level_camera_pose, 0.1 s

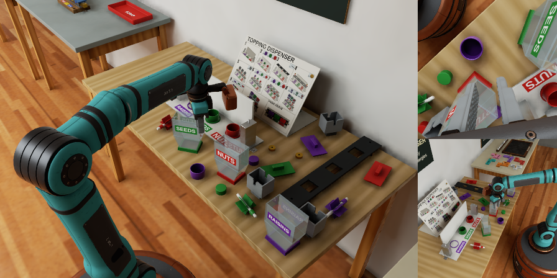R -59 802 1030, 1 100 0, -20 0 98, 25. Base. Camera 1000, -2 64 77, 100 4 0
R485701508501600500480500598025 B500500500

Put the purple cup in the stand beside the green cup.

R483704503501600500500500600025
